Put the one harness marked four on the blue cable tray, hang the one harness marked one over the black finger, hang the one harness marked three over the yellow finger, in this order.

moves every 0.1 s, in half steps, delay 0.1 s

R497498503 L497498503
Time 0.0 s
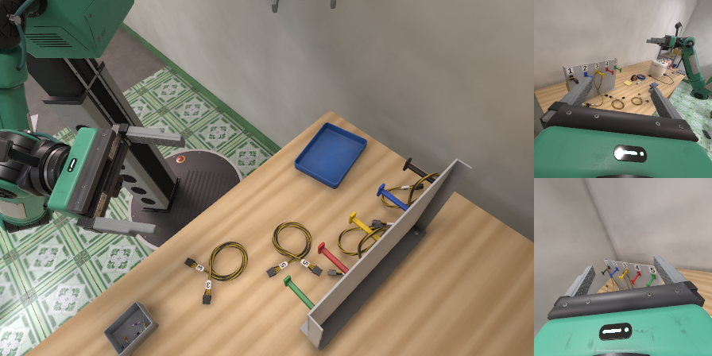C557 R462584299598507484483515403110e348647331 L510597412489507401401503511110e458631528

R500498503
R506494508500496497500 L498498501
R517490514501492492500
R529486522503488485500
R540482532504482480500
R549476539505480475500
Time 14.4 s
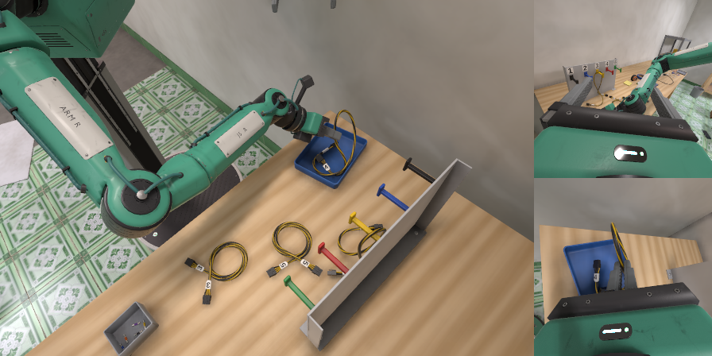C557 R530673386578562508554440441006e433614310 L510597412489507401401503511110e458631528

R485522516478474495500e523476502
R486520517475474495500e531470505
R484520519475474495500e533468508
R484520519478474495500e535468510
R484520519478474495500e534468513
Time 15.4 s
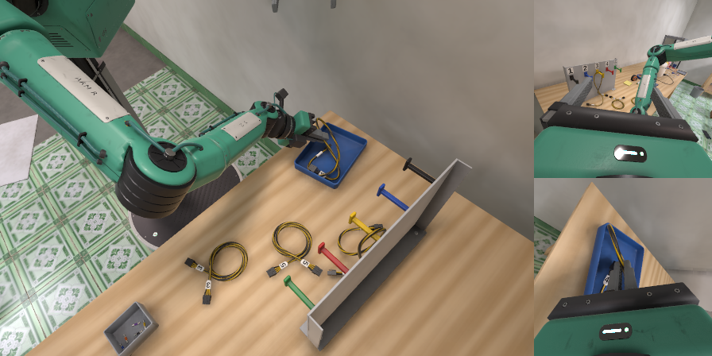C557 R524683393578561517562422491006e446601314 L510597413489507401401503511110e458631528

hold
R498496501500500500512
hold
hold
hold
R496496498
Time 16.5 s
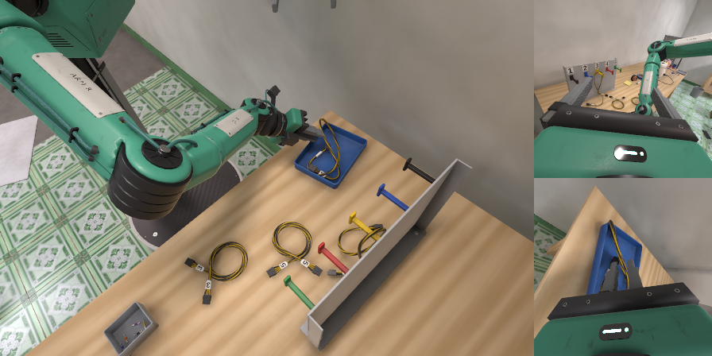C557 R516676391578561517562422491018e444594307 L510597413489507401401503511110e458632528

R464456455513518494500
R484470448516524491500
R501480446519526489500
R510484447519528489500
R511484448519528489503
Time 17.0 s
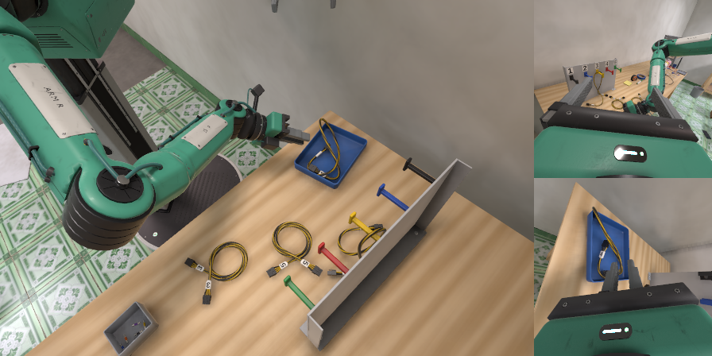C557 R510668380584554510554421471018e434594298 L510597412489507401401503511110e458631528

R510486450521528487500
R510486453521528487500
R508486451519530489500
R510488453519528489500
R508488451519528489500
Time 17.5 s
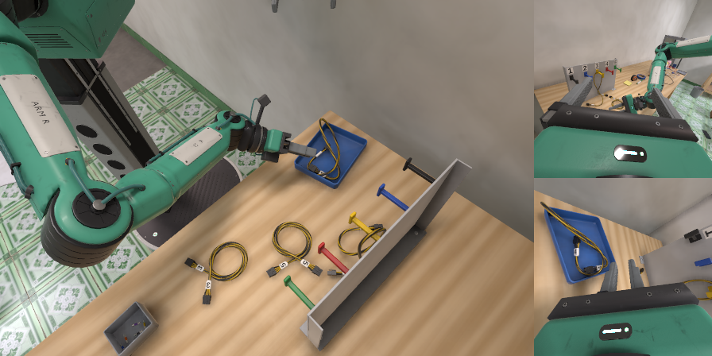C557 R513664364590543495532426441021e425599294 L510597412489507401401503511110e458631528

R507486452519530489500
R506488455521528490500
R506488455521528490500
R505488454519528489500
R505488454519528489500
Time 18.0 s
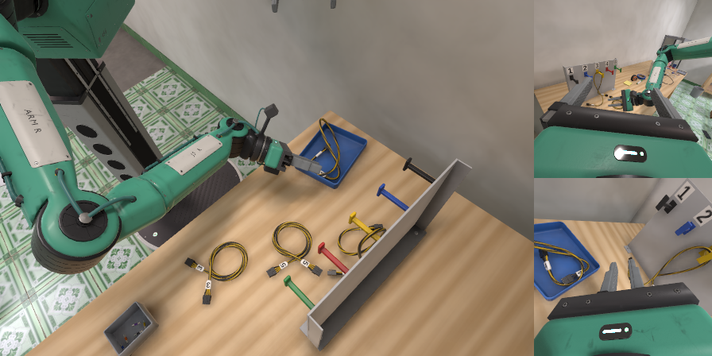C557 R516661351590537478507438422021e420602292 L510597412489507401401503511110e458631528

R505488454519530489500
R506488455519530489500e500504503
R505490456519528489500
R505488454519528489500
R504488452519528489500
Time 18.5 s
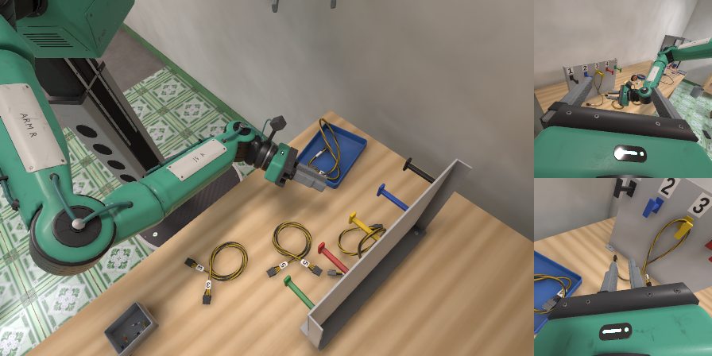C557 R518658338586534461479454414021e418603292 L510597412489507401401503511110e458631528

R505488454519528489503
R504490455521528490500
R504488452521528490500
R505488451519530489500
R505488451519530489500
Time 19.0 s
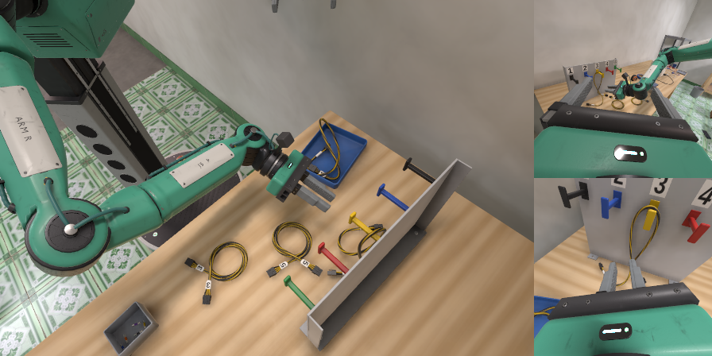C557 R519656326578535448455473415024e416604292 L510597412489507401401503511110e458631528

R504488449519528489500
R503490448519528489500
R503490448521528490500
R504488452518526490500
R502490469510516494500
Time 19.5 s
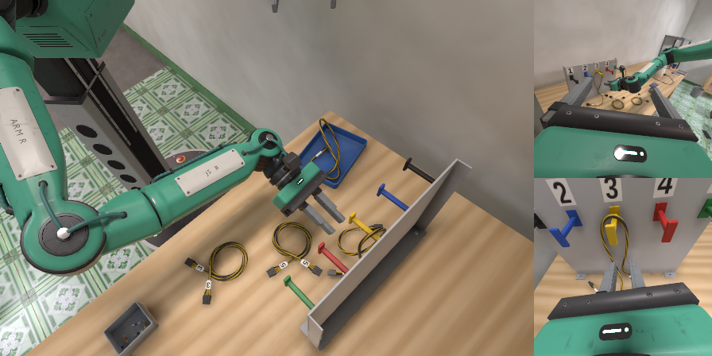C557 R521654311565539435431495427024e415605292 L510597412489507401401503511110e458631528

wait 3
R498498501
hold
hold
R500498503
hold
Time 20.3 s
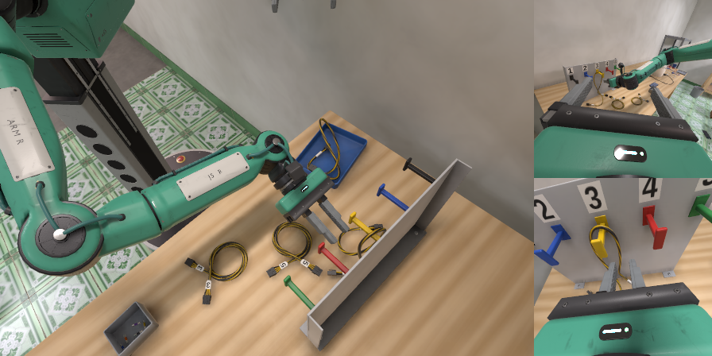C557 R522653307562541433426500432024e415605292 L510597412489507401401503511110e458631528

hold
hold
R510502494500502500500
R523508483e521498509
R532510476
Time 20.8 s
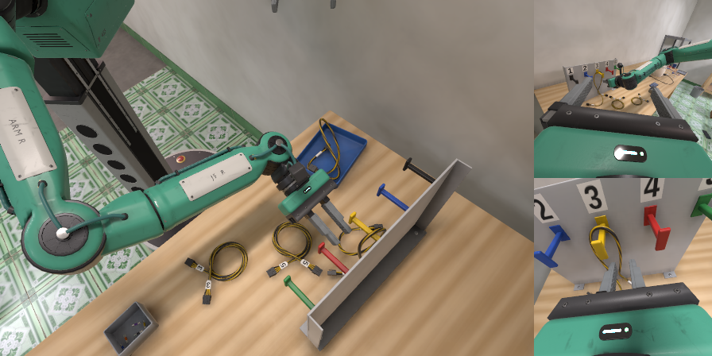C557 R524654306561541432426500433024e416605292 L510597412489507401401503511110e458631528

R532510470
R528508471
R522504476
R512500487
hold
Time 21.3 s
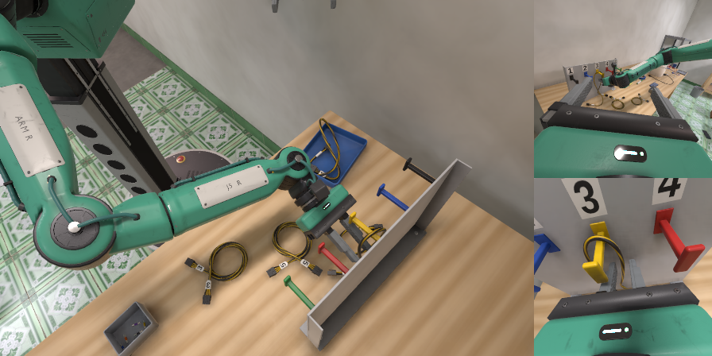C557 R532656298561541432426500433024e420604294 L510597412489507401401503511110e458631528

R497498503
R497498503502500499476
hold
hold
hold
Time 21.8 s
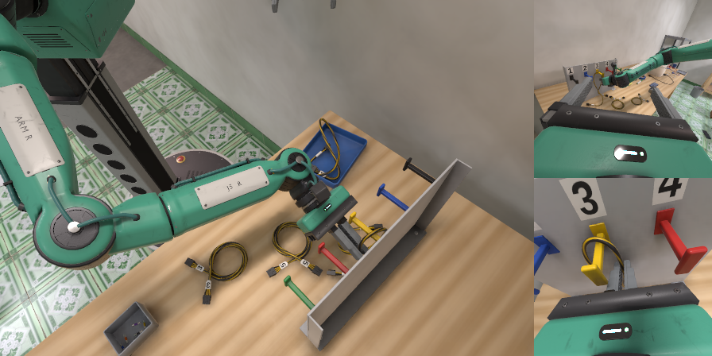C557 R532656298561541433426501433006e420604294 L510597412489507401401503511110e458631528

hold
hold
hold
R482488497
R469474495
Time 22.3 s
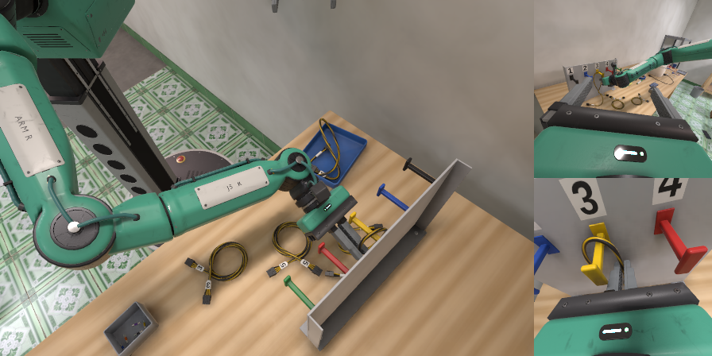C557 R531656298561541432426501433006e419604293 L510597412489507401401503511110e458631528

R469450498
R477430504498500501500
R485418510495498504500
R489418515495496510500
R487424522493490516500
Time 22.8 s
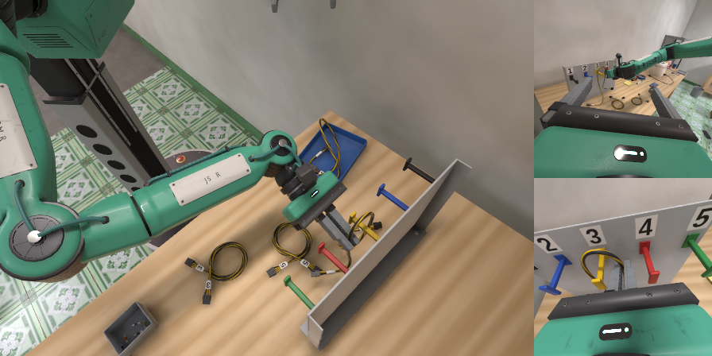C557 R525640299561541433427498432006e414598288 L510597412489507401401503511110e458631528

R481436524489486525500
R478444527489484528500
R478450527489484528500
R476452528488482529500
R475452532488482529500
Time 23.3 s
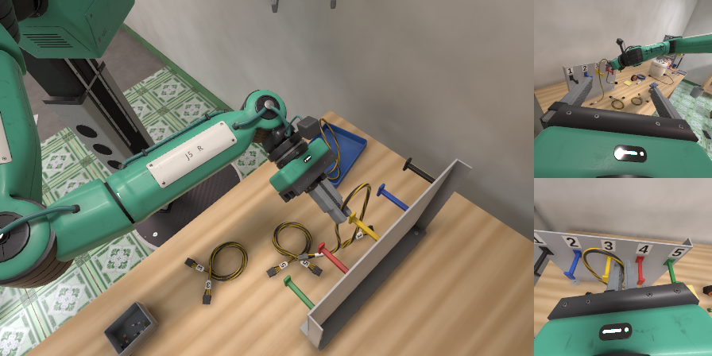C557 R520624306559551437443472423006e414587284 L510597412489507401401503511110e458631528

R474452538488484529500
R478454542488484529500
R501464554493488522500e547482518
R529476565495492515500
R547488568496496508500
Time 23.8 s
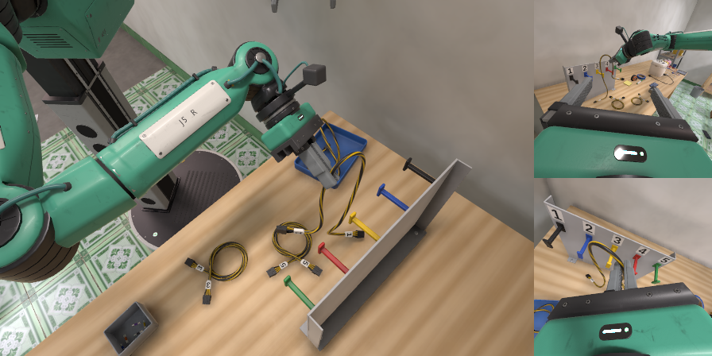C557 R517614317555558440460455420006e418583285 L510596412489507401401503511110e458631528

R556498563
R559500560
R558500559
R558500559
R556500557
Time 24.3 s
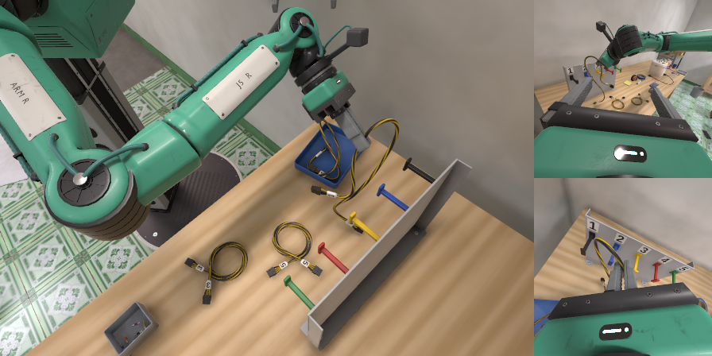C557 R534614333554559439462453420006e438585298 L510597412489507401401503511110e458631528

R550500552
R538500541
R519500523
R504498507
hold
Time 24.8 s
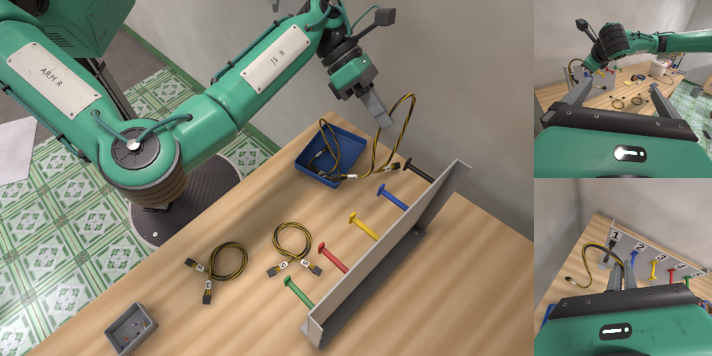C557 R544615343554558439462453420006e450586310 L510597413489507401401503511110e458631528

hold
hold
hold
hold
hold
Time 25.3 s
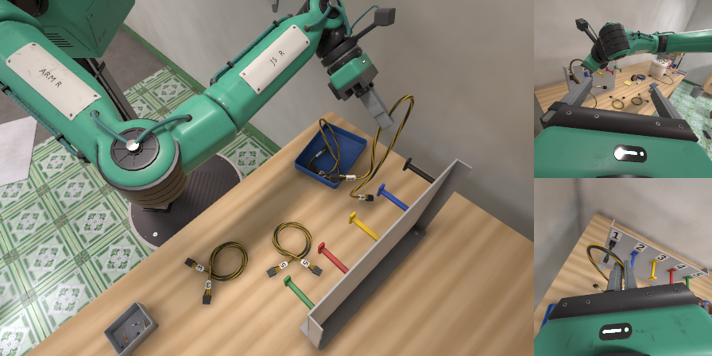C557 R544615343554558440462453420006e450586310 L510597412489507401401503511110e458631528

hold
hold
hold
hold
hold
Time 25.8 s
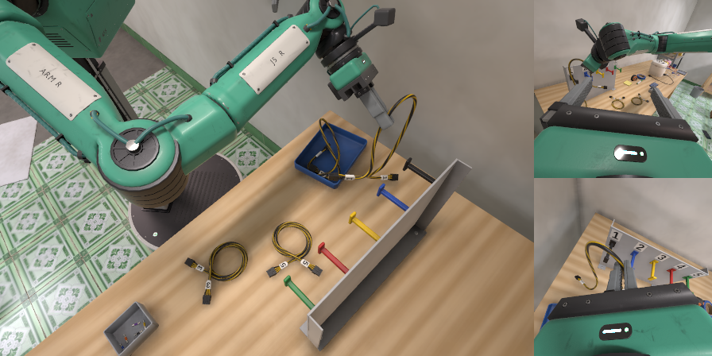C557 R544615343554558440462453420006e450586310 L510597412489507401401503511110e458631528

hold
hold
hold
hold
hold
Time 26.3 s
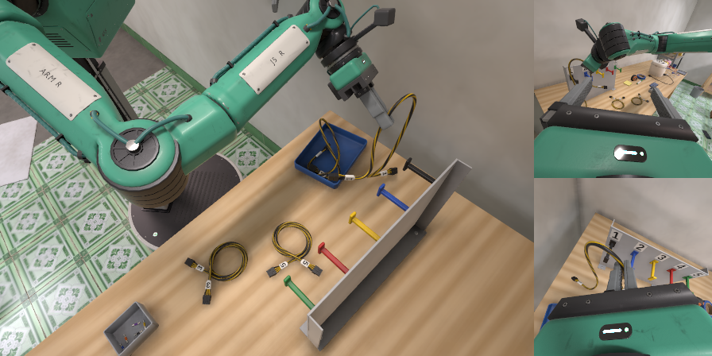C557 R544615343554558440462453420006e450586310 L510597412489507401401503511110e458631528

hold
hold
hold
hold
hold
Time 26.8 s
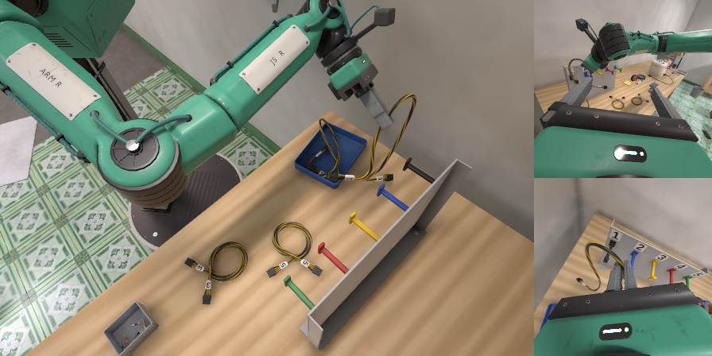C557 R544615343554558440462453420006e450586310 L510597412489507401401503511110e458631528

hold
hold
hold
hold
hold
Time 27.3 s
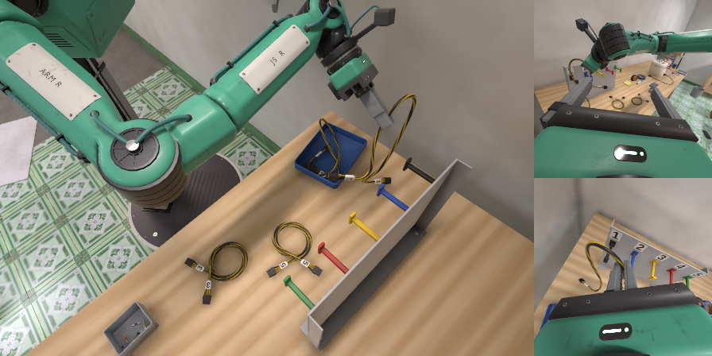C557 R544615343554558440462453420006e450586310 L510597412489507401401503511110e458631528

hold
hold
hold
R499500498
R507510489
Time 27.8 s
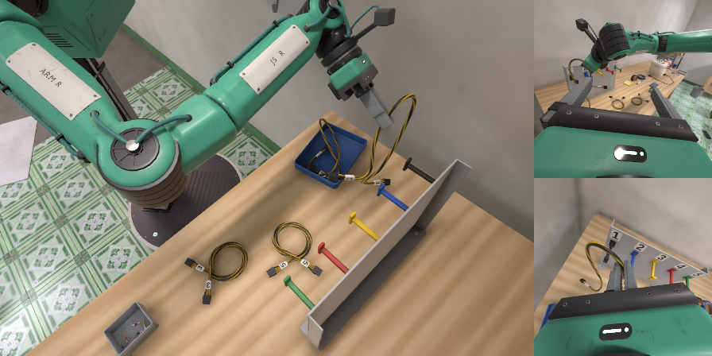C557 R544615343554558440462453420006e450586310 L510597412489507401401503511110e458631528

R516522479500498500500
R525534468
R533538459
R538534455
R538532455502500499500
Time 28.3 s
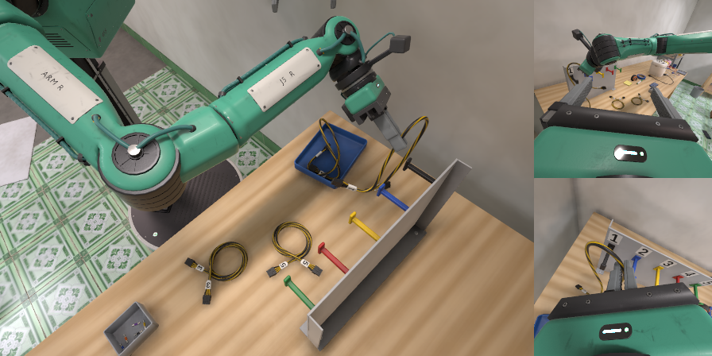C557 R552624334554559440462453420006e449589310 L510597412489507401401503511110e458631528

R532536460504504492500
R524540469506510482500
R513542481508512475500
R504542492509514471500
R499542496511516470500
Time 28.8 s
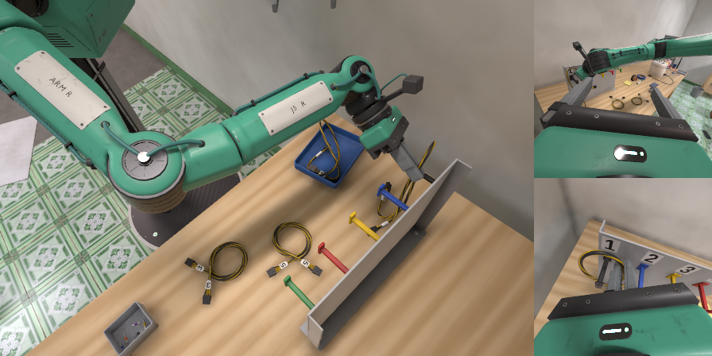C557 R558634326558554439450463421006e448594311 L510597412489507401401503511110e458631528

R497540497509516471500
R499542496509516471500
R500542497509516471500
R499544498508514475500
R500544500506512479500
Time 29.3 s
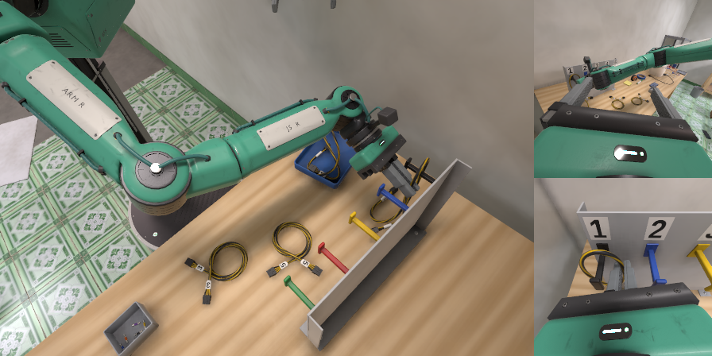C557 R559648325562543434431489429006e445606316 L510597412489507401401503511110e458631528

R501540502
R503534500500502497500
R501520502
hold
hold
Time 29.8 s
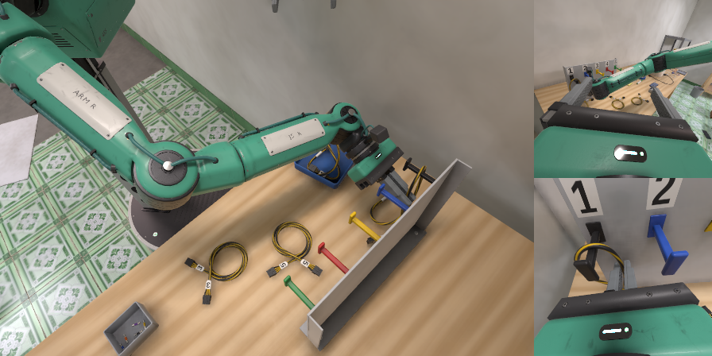C557 R560656325562541433428493430006e446610320 L510597412489507401401503511110e458631528

hold
hold
hold
R497496500
hold
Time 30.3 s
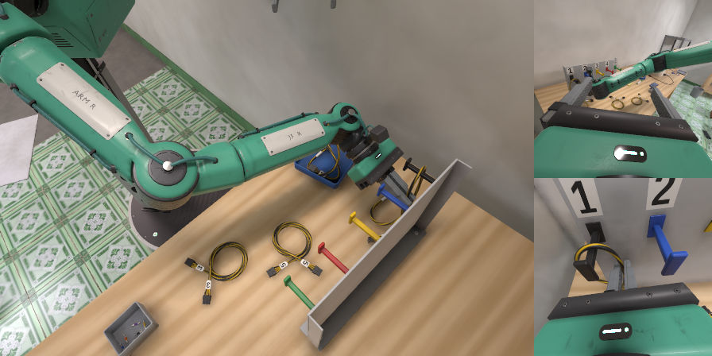C557 R560656325562541433428493430006e446610320 L510597412489507401401503511110e458631528

hold
R497498500
hold
R497498500500500500514
hold
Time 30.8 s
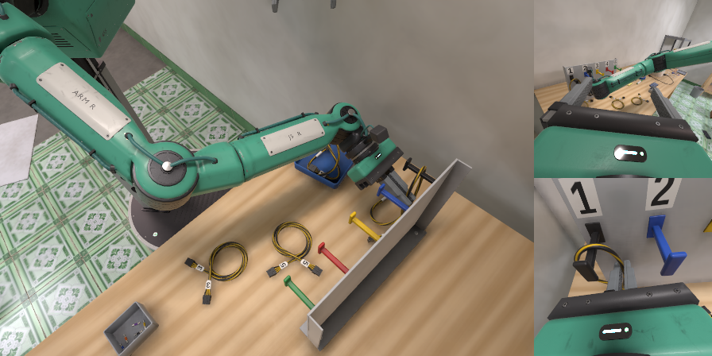C557 R560656325562541433428493430010e446610320 L510597412489507401401503511110e458631528

hold
hold
R489496509
R477492522
R459490538502500499500
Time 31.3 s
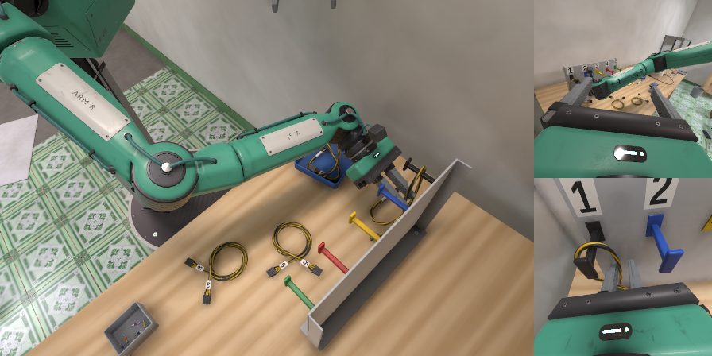C557 R558655327562541433428493430020e445610319 L510597412489507401401503511110e458631528

R439488549
R423496539504502502503
R408506515507502505500e460506463
R400516493509502508500e449502449
R396522483512502508500e441502446
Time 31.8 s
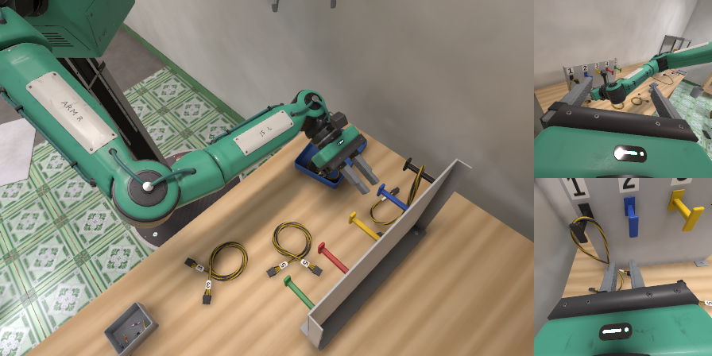C557 R539655334560545434428495431023e438612313 L510597413489507401401503511110e458631528

R397526480512502508504
R398524479512502508500
R397524477512502508500
R395524479511502509500
R395524479511502509504
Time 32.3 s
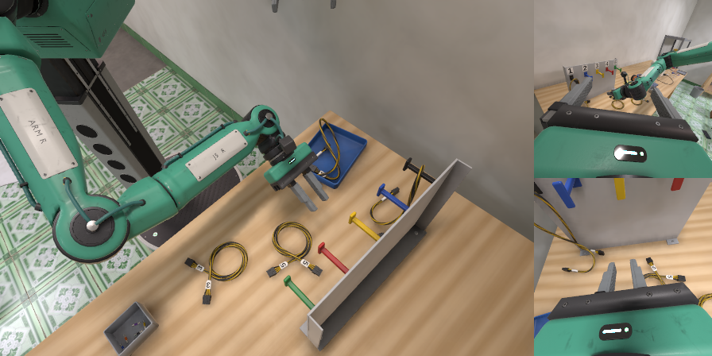C557 R511662329556556439428497431027e420611298 L510597412489507401401503511110e458631528

R397524480512500508500
R397524480512500508500
R399522481511502509500
R398524482511502509504
R398524482512502508500
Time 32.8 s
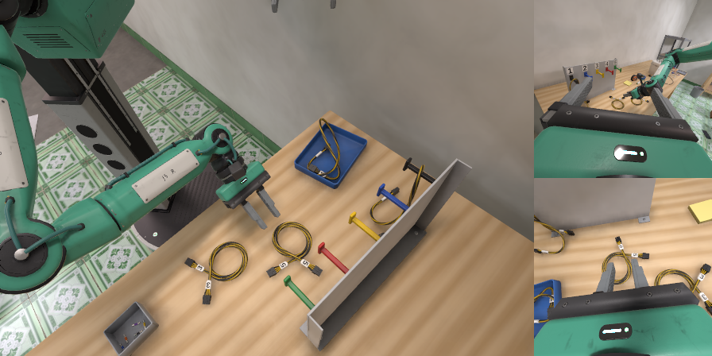C557 R481670323550568446428499431035e396604285 L510597412489507401401503511110e458631528

R405520481512502508500
R419516485509502508500
R443512491505500506500
R475504498503500503500
hold
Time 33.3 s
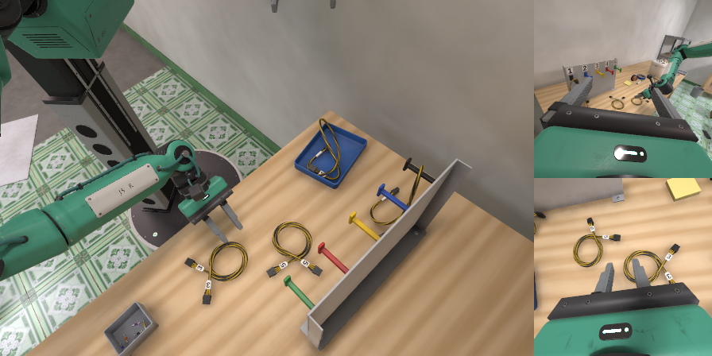C557 R463674319546574451427500431035e385597280 L510597412489507401401503511110e458631528

hold
hold
R498498501
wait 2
R498500504
hold
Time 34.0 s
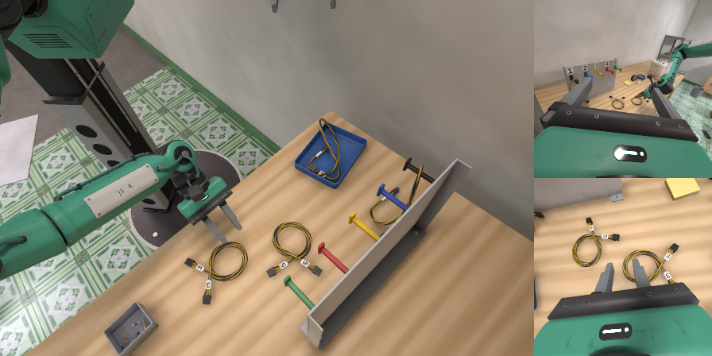C557 R463674319546574451427500432035e385597280 L510597412489507401401503511110e458631528

R498498501
hold
R498500501
R502514499e511504504
R505530496
R509544492
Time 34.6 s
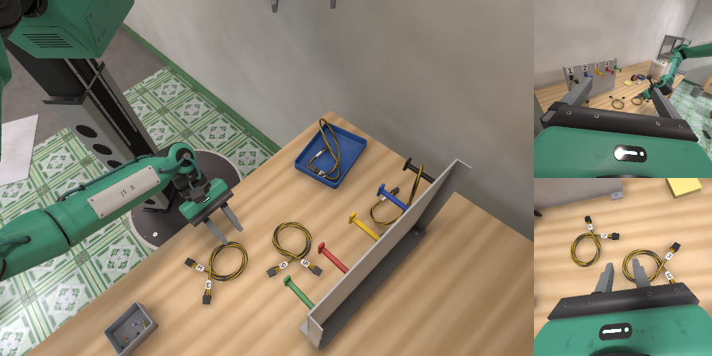C557 R464677319546574451427500432035e385597280 L510597412489507401401503511110e458631528

R509554492
R506552495
R503542497
R498534501
R498526501
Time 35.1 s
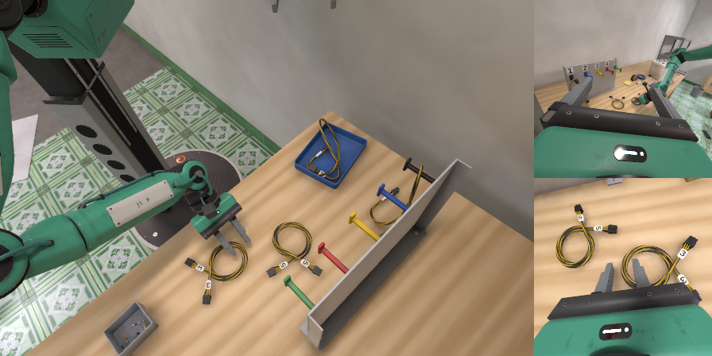C557 R466691317546574451427500432035e388604283 L510597412489507401401503511110e458631528

R498514501
hold
hold
R498498501500500500465
hold
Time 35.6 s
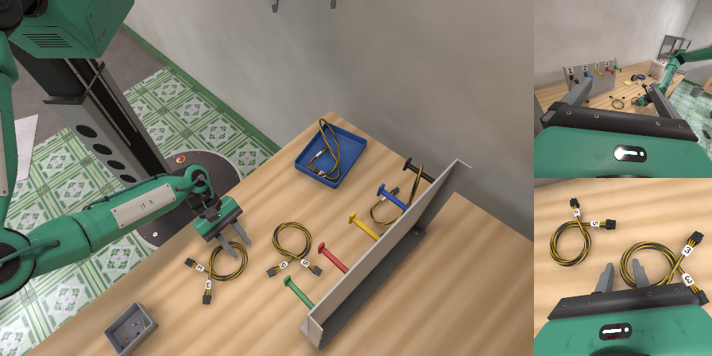C557 R466693317546574451427500432028e388605284 L510597412489507401401503511110e458631528

hold
hold
hold
hold
R495478497
R491456492
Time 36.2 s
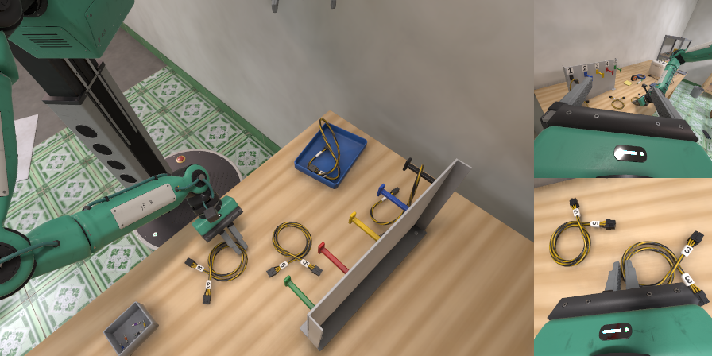C557 R465692316546574451427500432009e387604283 L510597412489507401401503511110e458631528

R487440490
R484430487
R486424486500498500500
R490420488497494500500
R494416490497490500500
